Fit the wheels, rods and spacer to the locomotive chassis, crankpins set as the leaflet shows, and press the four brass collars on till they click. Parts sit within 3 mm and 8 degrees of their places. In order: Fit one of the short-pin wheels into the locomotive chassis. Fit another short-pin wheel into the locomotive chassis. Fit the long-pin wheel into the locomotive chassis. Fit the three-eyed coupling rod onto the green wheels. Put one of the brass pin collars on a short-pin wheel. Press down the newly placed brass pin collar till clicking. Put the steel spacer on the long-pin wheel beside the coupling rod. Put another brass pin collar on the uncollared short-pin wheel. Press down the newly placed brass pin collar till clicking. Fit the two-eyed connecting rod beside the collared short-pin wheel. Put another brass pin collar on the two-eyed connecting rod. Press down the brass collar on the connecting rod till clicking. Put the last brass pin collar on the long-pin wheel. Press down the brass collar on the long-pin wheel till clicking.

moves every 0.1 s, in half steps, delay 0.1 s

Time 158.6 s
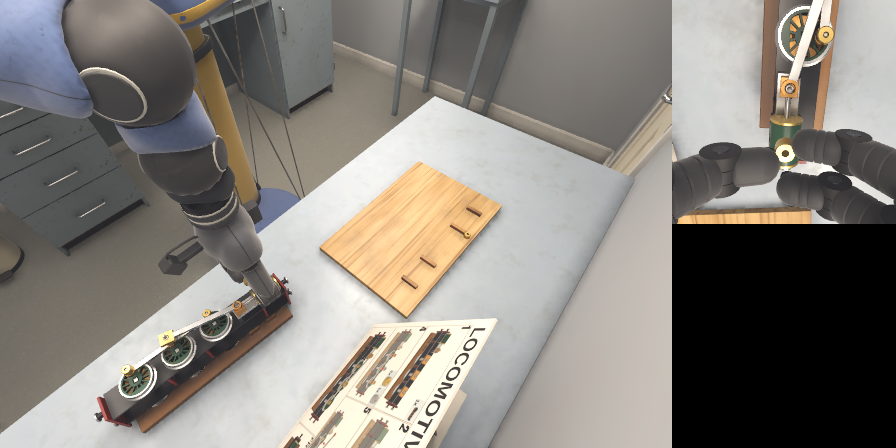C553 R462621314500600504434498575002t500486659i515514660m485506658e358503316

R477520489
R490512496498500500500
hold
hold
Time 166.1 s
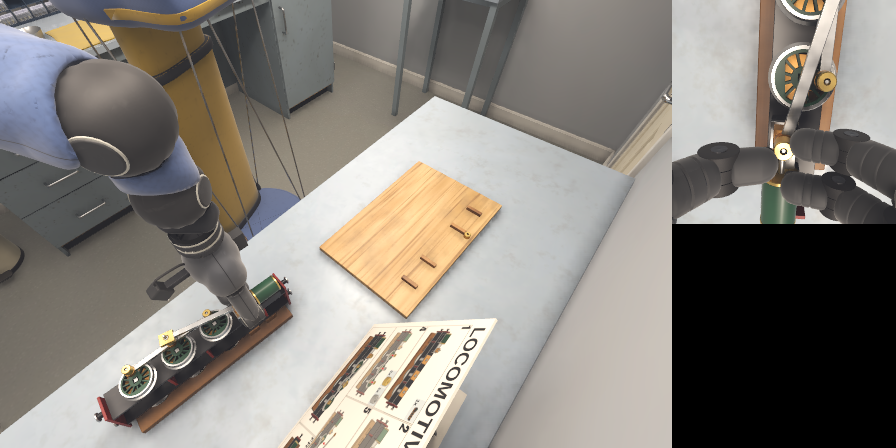C553 R456631311500600500434500575004t500484659i515513661m485509659e355505317

R500498502t500504498i500496498m500499500
R500500502t500503498i500497498
Rt500501500i500499500m500499500
R498500504t500499500i500501500m500501500
Rt500497500i500502500m500503500
Rt500496500i500504500m500505500
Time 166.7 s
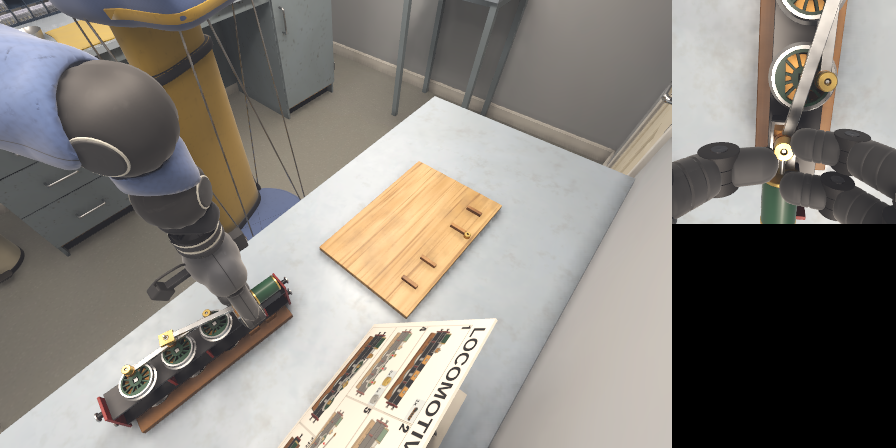C553 R456631311500600500434500575004t500484659i515514661m485509659e356505317

Rt500495500i500505500m500506500
Rt500497500m500506501
Rt500499500i500502500m500505501
R500494502t500501500
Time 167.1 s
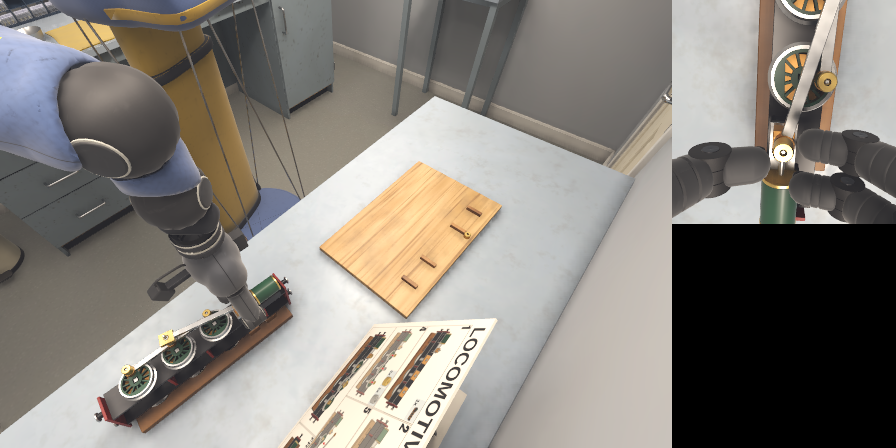C553 R456631311500600500434500575015t500479659i515519661m485515659e355505317

R500480504498500498500i500499500
R502460506496502496500
R502442508486504493500i500499499
R504430510473506487500t500498499i500502499m500503500
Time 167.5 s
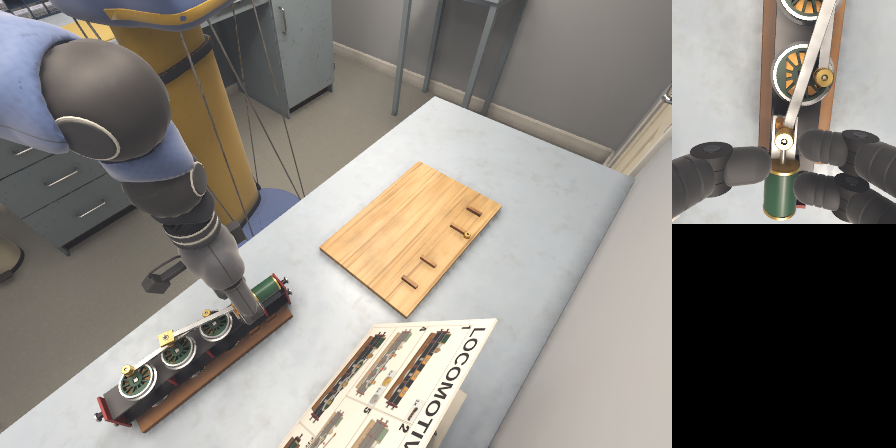C553 R457626311502600498435503576015t500480659i515518661m485517660e353505318

R511424516461512480500t500498500
R519426521455518470500t500498500
R533434524452520464500
R543448528454522458500
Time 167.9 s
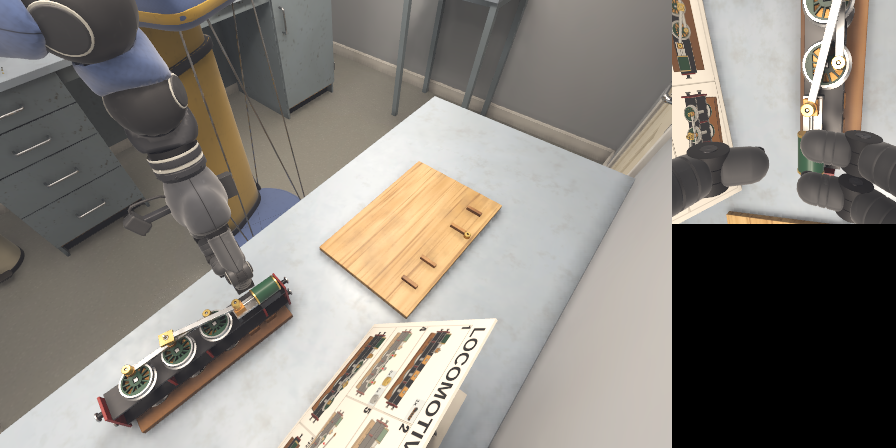C553 R460611313518593468446536576019t500478659i515520660m485520660e343505320

R558466531458522452500
R564482535466520450500
R574494539480522449500
R580504542496522448500
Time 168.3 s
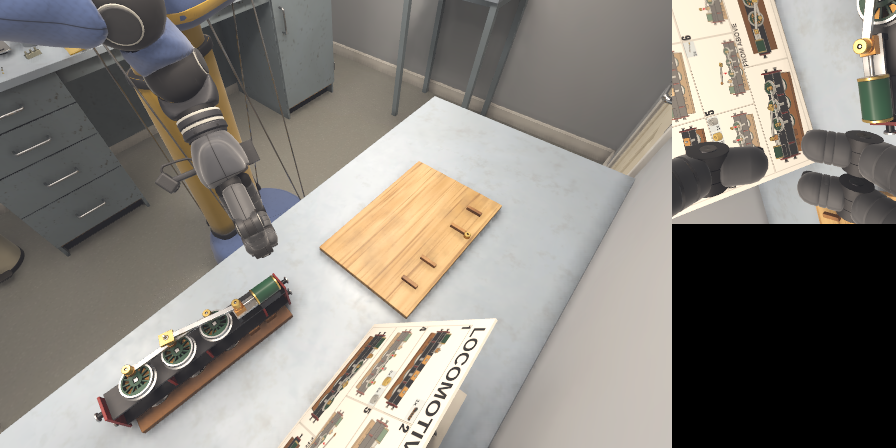C553 R474604318539571441476569568020t500478659i515520660m485520660e345506320

R590512546512522449500e542508492
R600514547526524451500
R608514549534526450500
R606518549538526452500
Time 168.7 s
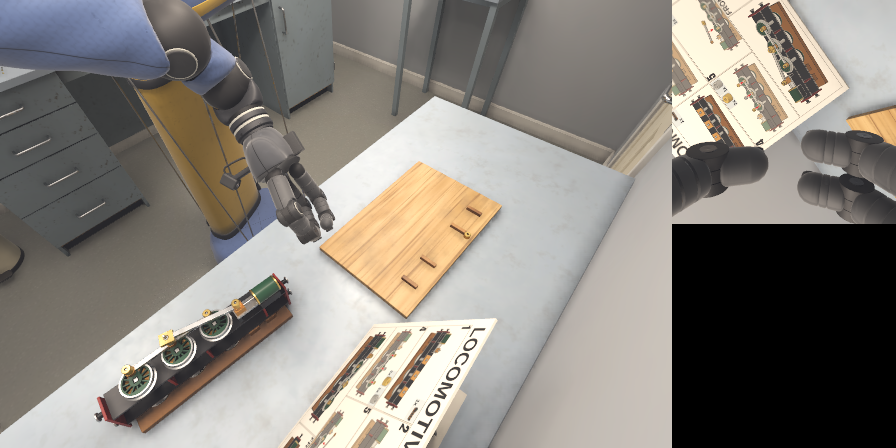C553 R494607327551561439514563576020t500478659i515520660m485520660e359508316

R604514547540526452500
R602514547542526454500
R602516547542526456500e578522496
R604516547542524458500e578524500
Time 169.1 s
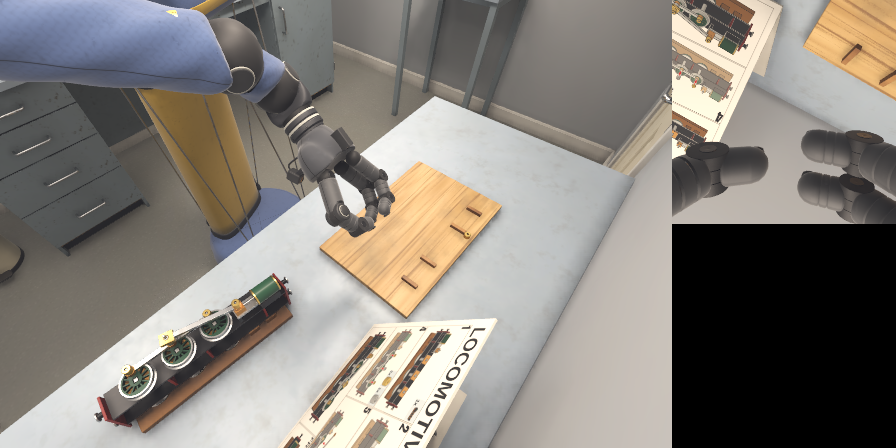C553 R516611336559559445548529583020t500478659i515520660m485520660e377512314

R606516547544524458500e574530504
R608518549546524460500e576536508
R602518547547522470500e573542511
R590516542545520484500e571542513
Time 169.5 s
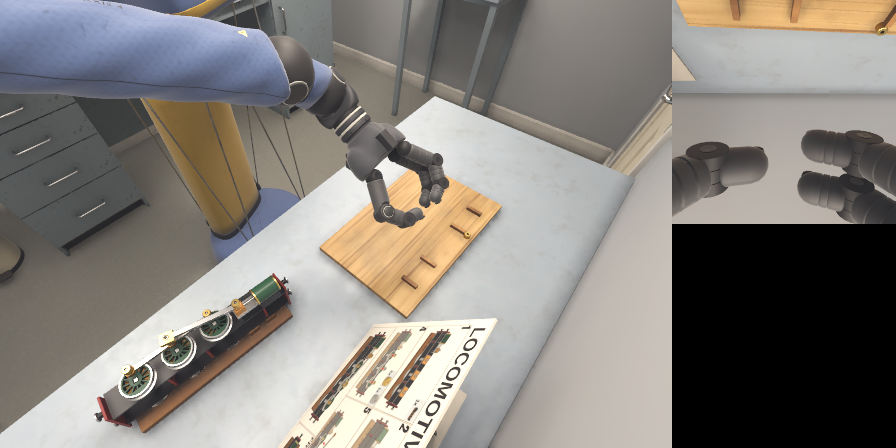C553 R539615346566558452565487574020t500478659i515520660m485520660e396518315

R580516536544518496500e579526514
R568518531543516510500e597490515
R557518525541514522500e603476519
R553524520542516534500e611482527
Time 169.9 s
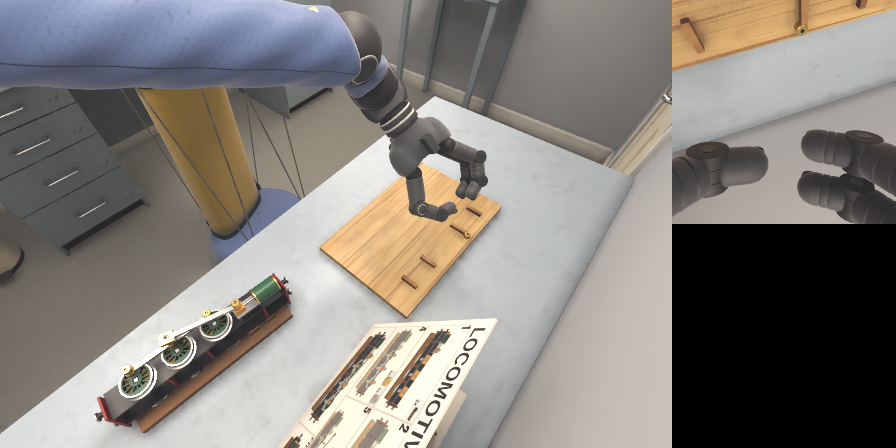C553 R555620352561571464574466557020t500478659i515520660m485520660e414523318

R551538520542520542500
R547550518542522548500
R541562516541520552500e641504561
R531566511534516550500e635504568
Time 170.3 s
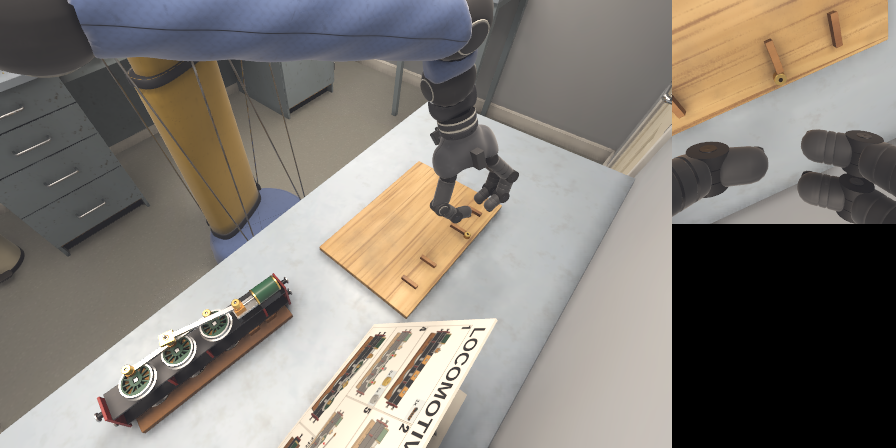C553 R565631356532593483590476536020t500478659i515520660m485520660e438521325

R522562507524510543500
R510556506518504533500
R504544506511502520500
R502526502504500510500
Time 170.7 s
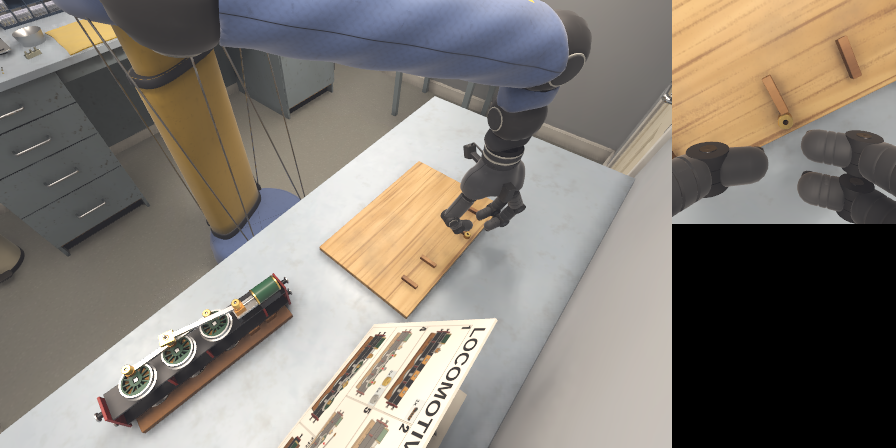C553 R569645357503600499596497528020t500478659i515520660m485520660e462524338

R498510502
hold
hold
hold
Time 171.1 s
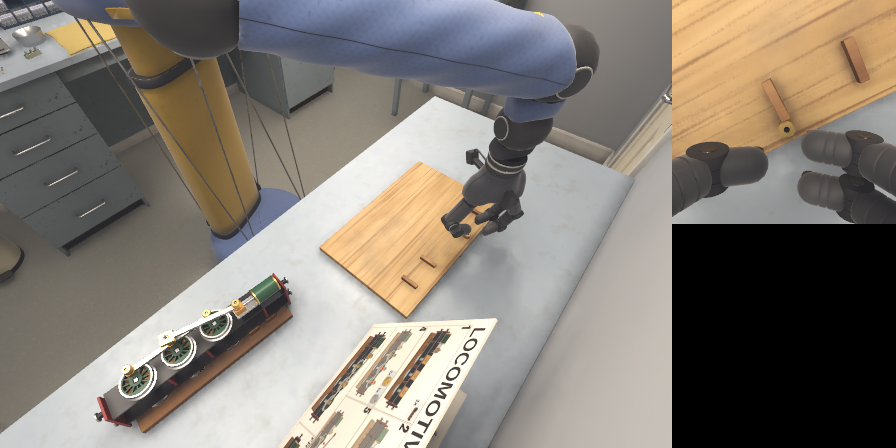C553 R569647357500600500596500528020t500478659i515520660m485520660e466526341

hold
R500514504
R500532506
R500538506
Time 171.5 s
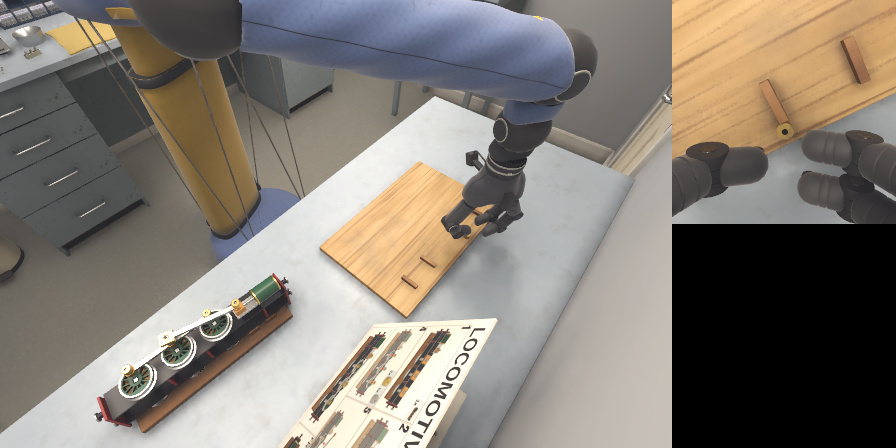C553 R569650358500600500596500528020t500478659i515520660m485520660e467527341

R500530504
R498522504
R498514502
R500504502
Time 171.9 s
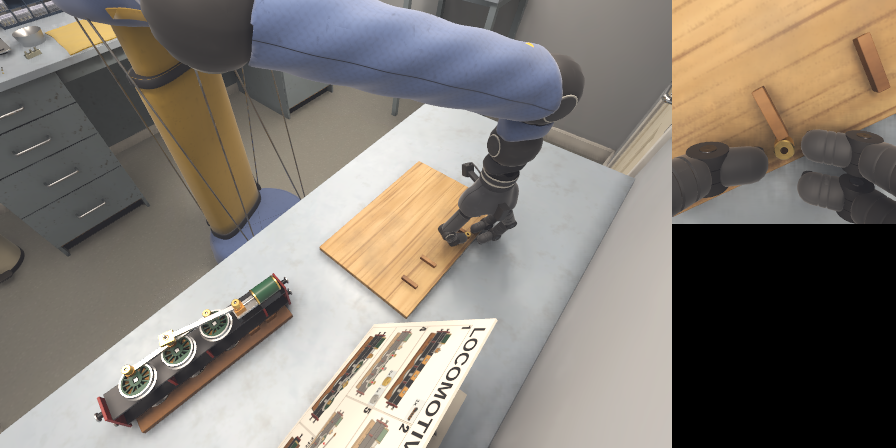C553 R569657358500600500596500528020t500478659i515520660m485520660e468531343

R498500502
Rt500505500i500496500m500496500
R498498502t500505500i500495500
Rt500505500m500495500
